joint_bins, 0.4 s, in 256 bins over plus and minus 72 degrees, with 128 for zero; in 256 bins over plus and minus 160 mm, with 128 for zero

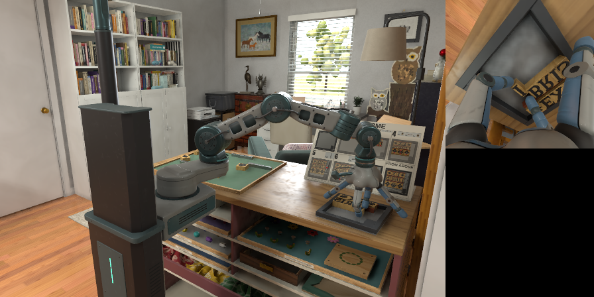R joints 14 61 54 58 -12 64 -60, 394 -538 31, 10 -3 -99, 99 -8 10, 41, tips 0 -30 158, 123 0 139, 0 30 158, -123 0 139. Torso joints 592. Base. Camera -655 -724 500, 78 57 -26, 59 -81 -1

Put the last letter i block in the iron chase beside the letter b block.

132 134 126 137 98 113 142 65 128 128 128 128 128 128 128 128 128 127 128 127 128 128 128 128
